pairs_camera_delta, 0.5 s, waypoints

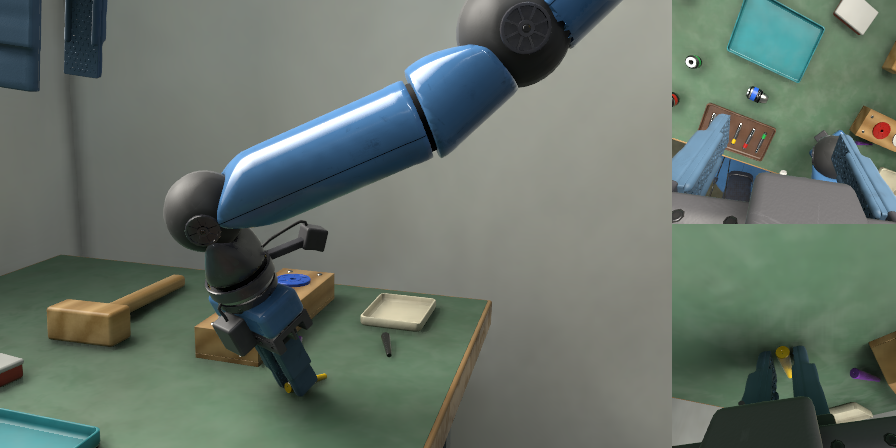R -45 165 774, 34 79 51, -68 -16 71, 18. L -209 -117 526, -14 95 29, 9 -28 95, 94. Camera 1196, 0 -98 -22

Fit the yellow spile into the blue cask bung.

R: position x=-1 y=-17 z=+1 rotation rx=-0.8 ry=+0.2 rz=+1.6 grip=-18 | L: position x=+0 y=+0 z=+0
